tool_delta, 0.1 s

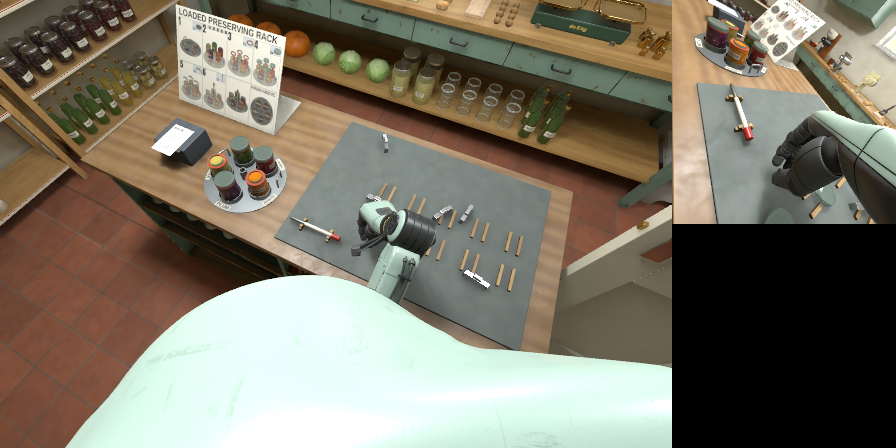R 87 735 378, -2 100 -4, -21 3 98, 5, tips 20 43 149, 31 66 150, 8 67 150, -13 48 80. Head -17 60. Camera 796, 0 87 50, 100 0 0

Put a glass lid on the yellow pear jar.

R490487494499499511522t500489500i500514500m500513500r500500500
